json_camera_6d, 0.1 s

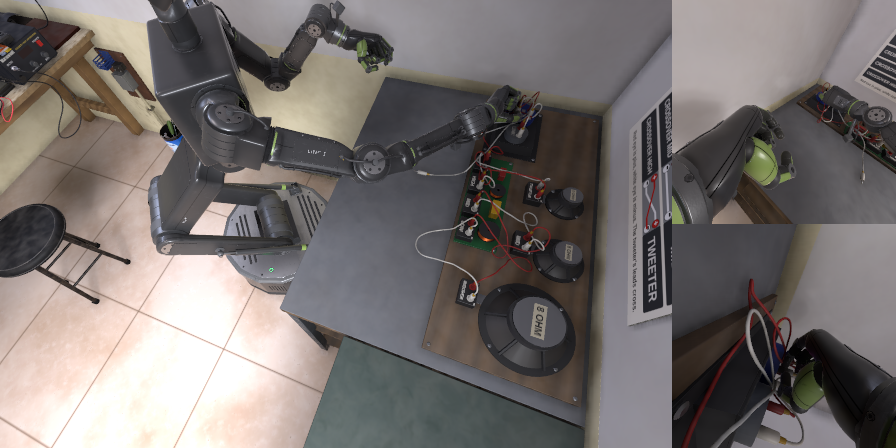R 523 -320 947, 97 11 22, 1 -90 44, 0, tips 13 36 106, 19 55 109, 6 45 63, -10 43 56, -22 42 51. L 136 -452 974, 48 85 19, -83 52 -21, 10, tips 17 -29 107, 18 -65 108, 6 -43 74, -10 -40 66, -22 -39 59. Base. Camera 807, -9 -46 -88
{"right": {"position": [0.523, -0.320, 0.947], "rotation": [-0.247, 0.429, 0.869, 0.005, -0.896, 0.444], "gripper": 0.000, "thumb": [0.013, 0.036, 0.106], "index": [0.019, 0.055, 0.109], "middle": [0.006, 0.045, 0.063], "ring": [-0.010, 0.043, 0.056], "little": [-0.022, 0.042, 0.051]}, "left": {"position": [0.136, -0.452, 0.974], "rotation": [0.277, 0.056, -0.959, -0.831, 0.516, -0.210], "gripper": 0.010, "thumb": [0.017, -0.029, 0.107], "index": [0.018, -0.065, 0.108], "middle": [0.006, -0.043, 0.074], "ring": [-0.010, -0.040, 0.066], "little": [-0.022, -0.039, 0.059]}, "base": [0.000, 0.000, 0.000]}

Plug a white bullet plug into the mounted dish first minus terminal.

{"right": {"position": [0.523, -0.314, 0.958], "rotation": [-0.258, 0.436, 0.862, 0.004, -0.892, 0.453], "gripper": 0.000, "thumb": [0.020, 0.053, 0.095], "index": [0.022, 0.037, 0.096], "middle": [0.006, 0.045, 0.064], "ring": [-0.010, 0.043, 0.057], "little": [-0.022, 0.042, 0.051]}, "left": {"position": [0.137, -0.452, 0.975], "rotation": [0.279, 0.055, -0.959, -0.831, 0.514, -0.213], "gripper": 0.010, "thumb": [0.017, -0.029, 0.107], "index": [0.018, -0.065, 0.108], "middle": [0.006, -0.044, 0.074], "ring": [-0.010, -0.040, 0.066], "little": [-0.021, -0.039, 0.059]}, "base": [0.000, 0.000, 0.000]}
